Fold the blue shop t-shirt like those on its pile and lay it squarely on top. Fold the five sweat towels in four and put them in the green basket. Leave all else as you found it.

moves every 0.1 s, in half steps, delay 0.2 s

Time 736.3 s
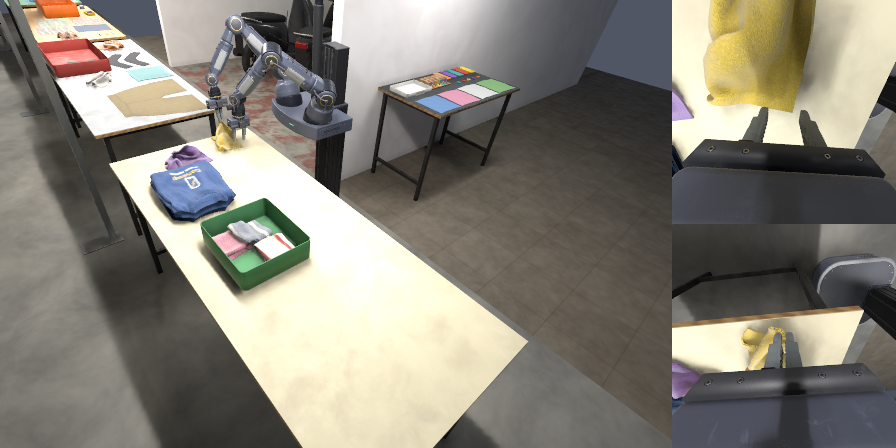C540 R350741756516597480577500563004e374620798 L383747716495600496577507563045e435628705

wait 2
L502508501499502502500
L500516503499506502500
L500520503500506500500
L500522503500506500500
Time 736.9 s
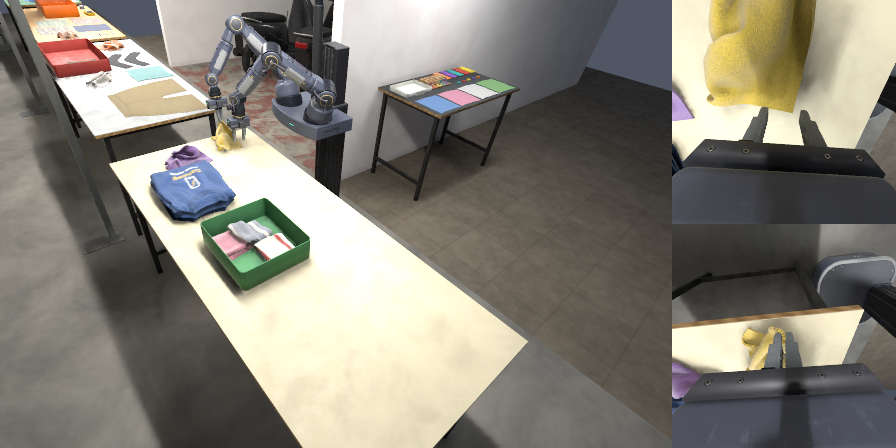C540 R350741756516597480578500563004e374620799 L383747716494600496578507563045e434628705

L500524503500506500500
L500522503500508500500
L502520501
L502518501
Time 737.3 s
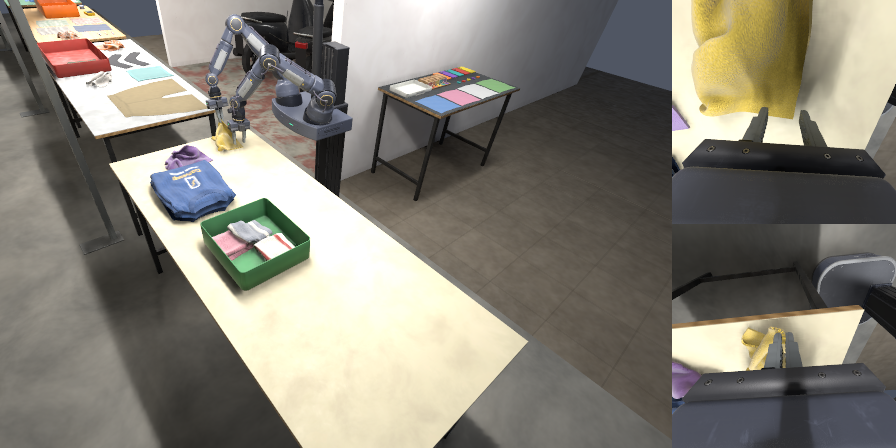C540 R350741756516597480578500563004e374620798 L383752717494600496581507559045e432632705

L503514500
L501510498
L501508498
L501506498
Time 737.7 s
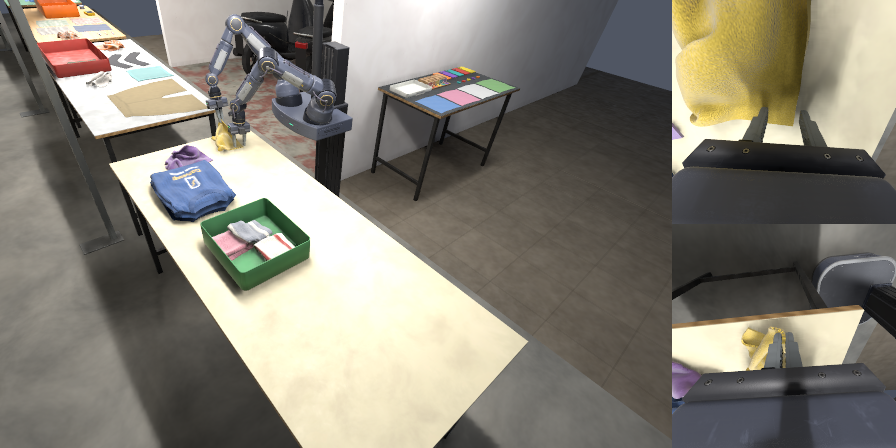C540 R350741756516597480578500563004e374620799 L383756717494600496582507557045e430634705

L503504500
hold
hold
L503502500500500500496
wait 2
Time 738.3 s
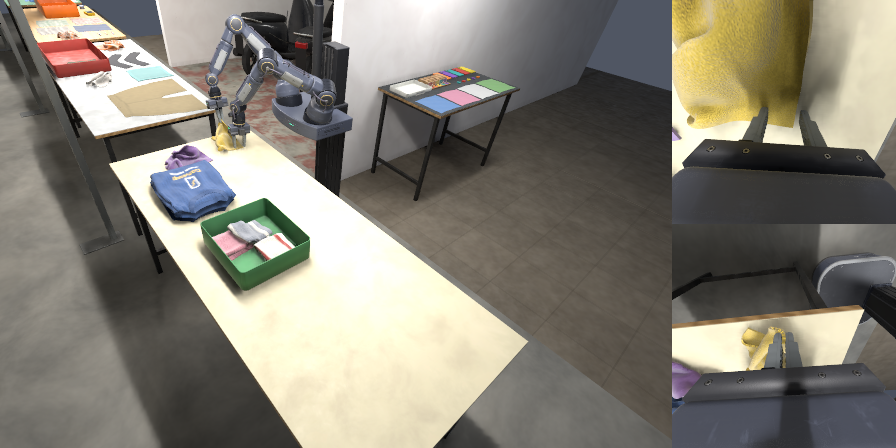C540 R350741756516597480578500563004e374620798 L382758717494600496582507557045e429635705

hold
hold
L503502500
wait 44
L503502500500500500495
hold
hold
hold
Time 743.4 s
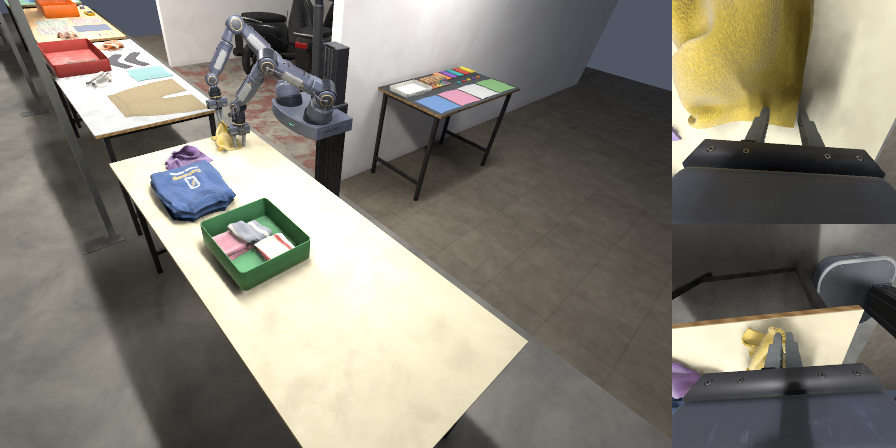C540 R350741756516597480578500563004e374620798 L382758717494600496582507557041e429635705

hold
hold
L503502500500500500497
hold
hold
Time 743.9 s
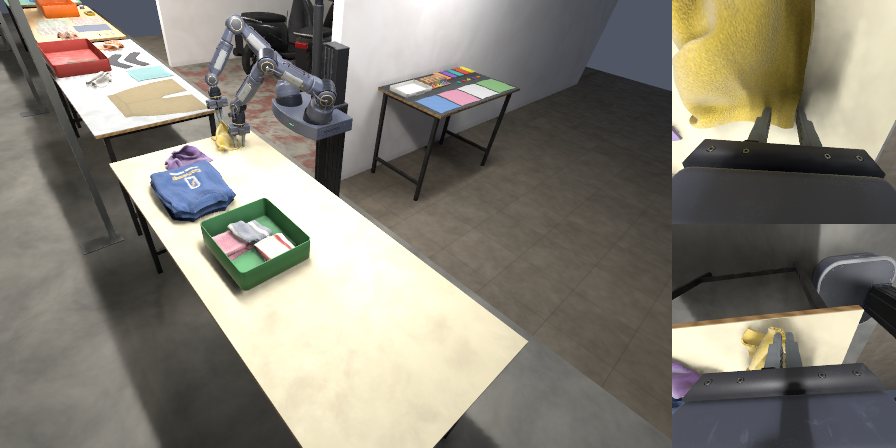C540 R350741756516597480578500563004e374620798 L382758717494600496582507557033e429635706

hold
L504502501501500498496
hold
hold
hold
